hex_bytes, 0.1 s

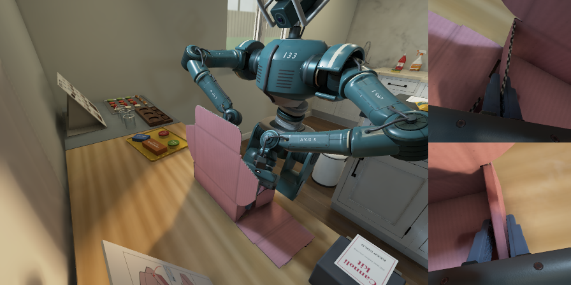R -13 450 607, -40 87 -29, -57 1 82, 20. L 105 456 427, -38 79 -47, -78 0 63, 2. Base. Camera 481, 0 49 87, 100 -1 0

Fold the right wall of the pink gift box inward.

8108107EE80F802804E78800800800800800800FFF800800800
